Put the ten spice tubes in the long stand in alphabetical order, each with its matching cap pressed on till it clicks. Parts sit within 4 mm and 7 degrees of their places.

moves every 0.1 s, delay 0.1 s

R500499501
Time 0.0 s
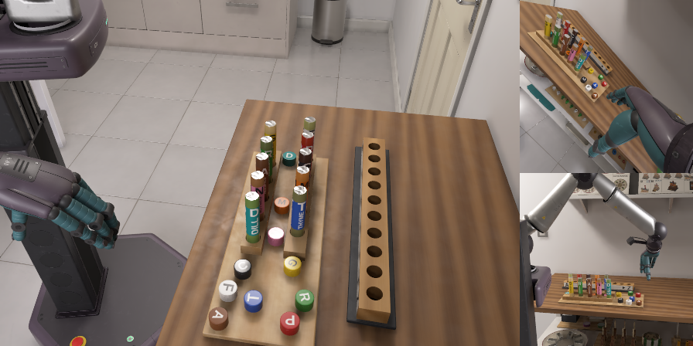C541 R438608349500600500600500509096t515488623i521606624m504606625r487607622l472604602e393504411

hold
Re500502502
Re500504504
R500498501e500507506
Re501510508
Re501512509
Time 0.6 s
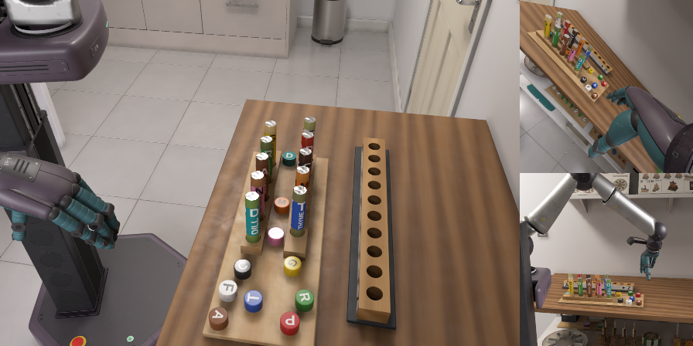C541 R438608349500600500600500509096t515488623i521606624m504606625r487607622l472604602e393505412

Re501514510
Re501515510
Re501516510
Re500517510
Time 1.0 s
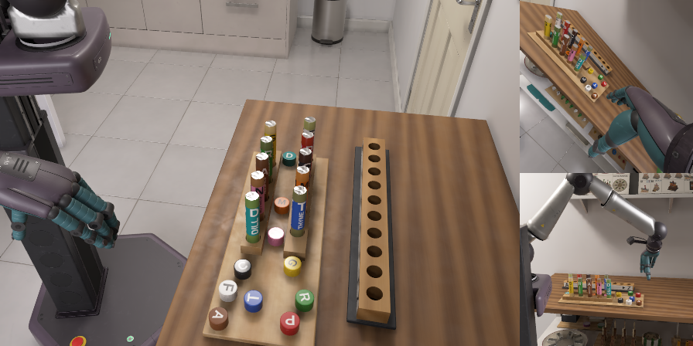C541 R438608349500600500600500509096t515488623i521606624m504606625r487607622l472604602e394509415

R500500502e500517509
Re500516508
Re501514507
R500500501
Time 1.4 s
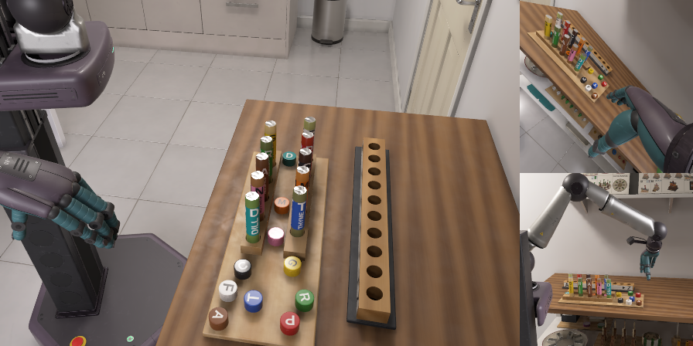C541 R438608349500600500600500509096t515488623i521606624m504606625r487607622l472604602e394515419

Re500508503
hold
hold
hold
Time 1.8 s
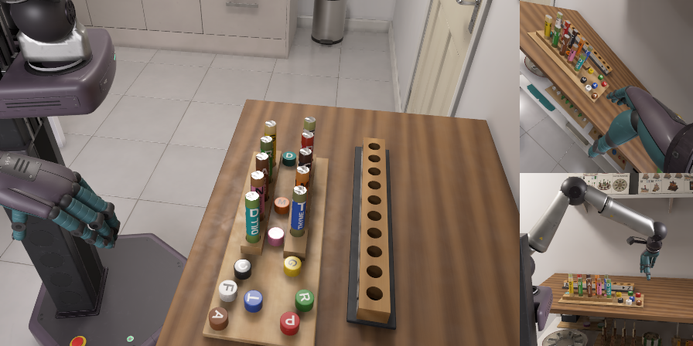C541 R438608349500600500600500509096t515488623i521606624m504606625r487607622l472604602e394518420

hold
B500500499
B502497490
B505491473
B508484454
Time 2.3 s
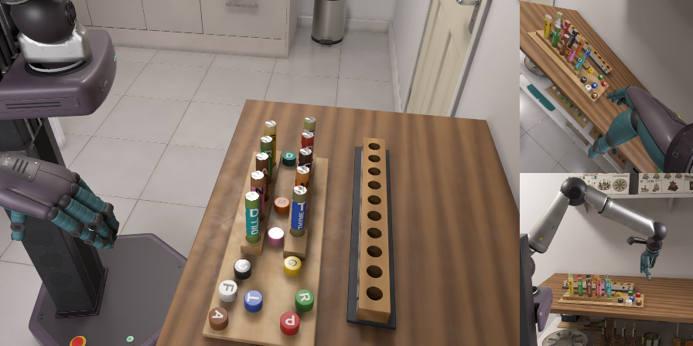C541 R437608348500600500600500508096t515488623i521606624m504606625r487607622l472604602e393518420

B509479442
B510478437
R499500500 B510479440
B508483450
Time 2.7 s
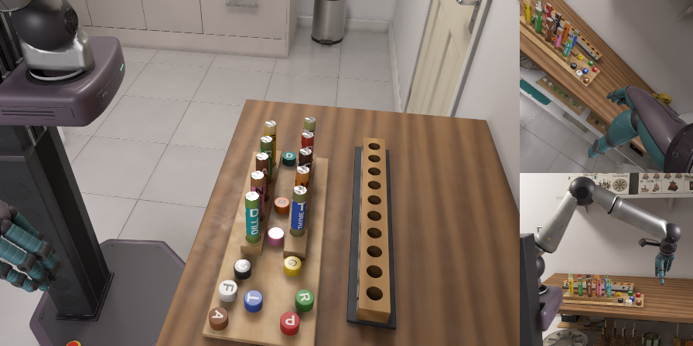C541 R421608333500600500600500493096t515488623i521606624m504606625r487607622l472604602e389518410

B505489467
hold
hold
hold
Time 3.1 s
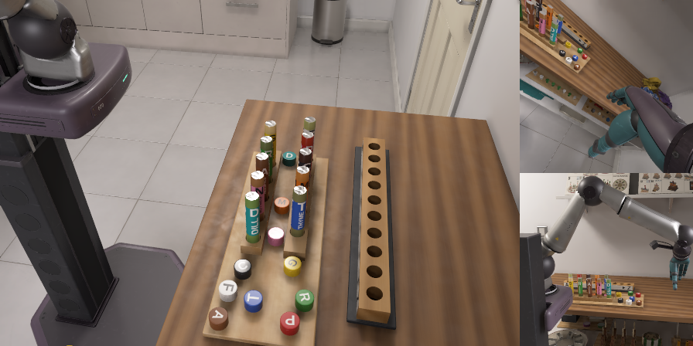C541 R409608324500600500598500482096t515488623i521606624m504606625r487607622l472604602e385518405

hold
hold
hold
hold
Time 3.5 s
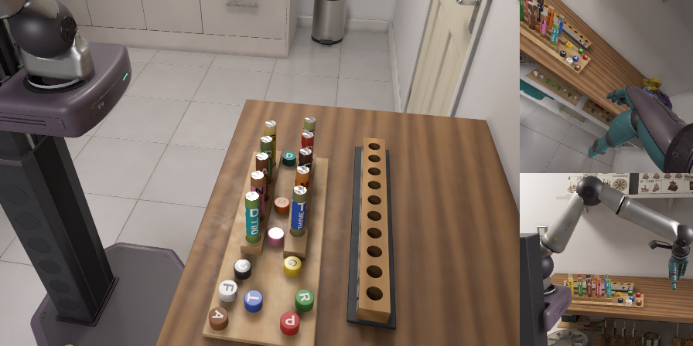C541 R409608325500600500598500482096t515488623i521606624m504606625r487607622l472604602e385518405

hold
Rm500498500
Ri498500500m500481499r500489501l500498501
Ri496500500m500456485r500458494l502476507
Ri495500500m502444462r502436467l506446496
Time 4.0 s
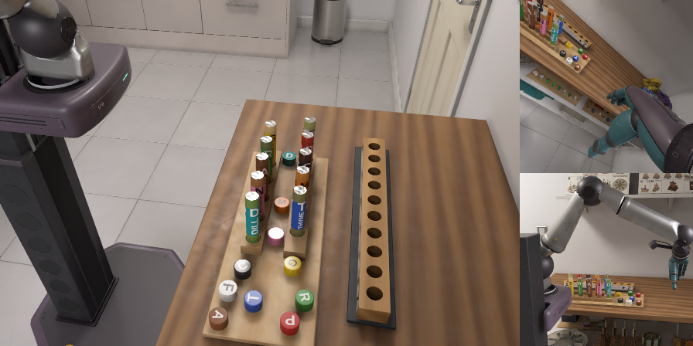C541 R409608325500600500598500482096t515488623i520606624m504595625r487600622l472603603e385518405

Rm502458456r503448447l507439468
Ri498500500m502482468r502476456l504462454
Rl502488463
Rm500499494l500500483
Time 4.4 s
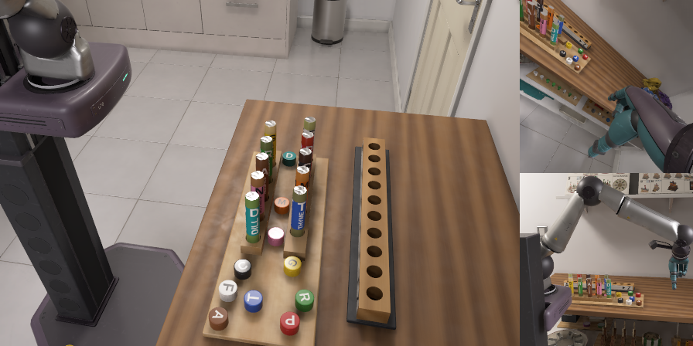C541 R409608325500600500598500482071t515488623i516604624m506544580r490539572l478538570e385518405

Rt500501500i500499500m500500496r500501495l501500494
R506497505t500511501i500489501
R515494510t500514501i500488501m500500498
R529492519t500515501i500485501
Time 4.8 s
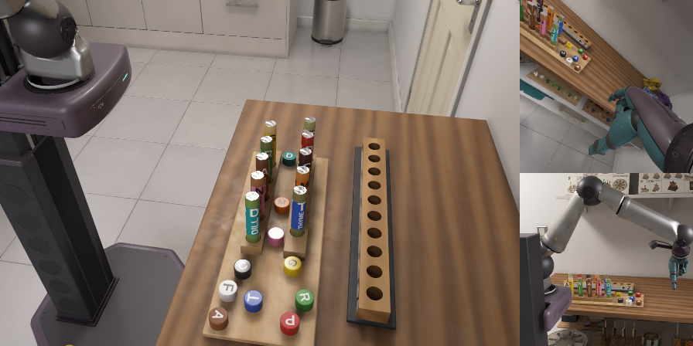C541 R410608325500600500598500482062t515494624i516598625m506544575r490540567l479539560e385518405

R542493527t500513500i500487500
R552495534t500507501i500492501
R557498537t501524498i501476498m500500497r500500497l500501498
R558500537t500510500i500490500m500500499r500500499l500500499
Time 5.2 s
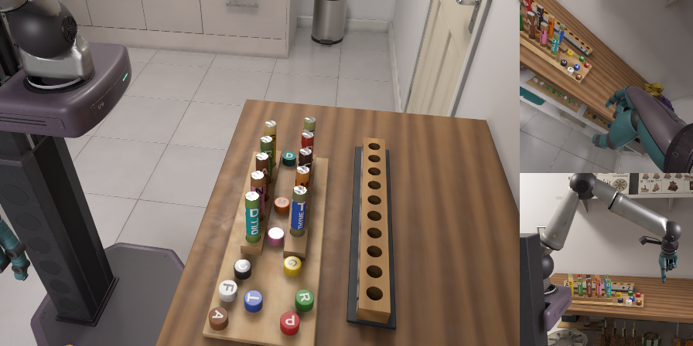C541 R424606334500600500598500482040t515509625i516584626m506544574r490540566l479539559e390513411

R558501537t502529494i502473494m500500498r500500498l500500498
R557502537500499500500t499491500i499512500m500500502r500500501l500500501
R557502538i499514501
R557503538t499482502
